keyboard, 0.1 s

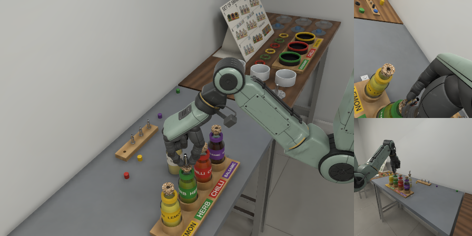R -20 621 658, 3 100 -1, -100 3 -2, 5, tips 21 37 148, 23 67 150, 8 54 76, -14 52 68. Base. Camera 810, -4 59 81, 100 6 0

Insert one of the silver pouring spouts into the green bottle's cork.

> r10 w1 z14 thumb -1 -4 1 index -1 8 0 middle 0 -1 4 ring 0 -2 4
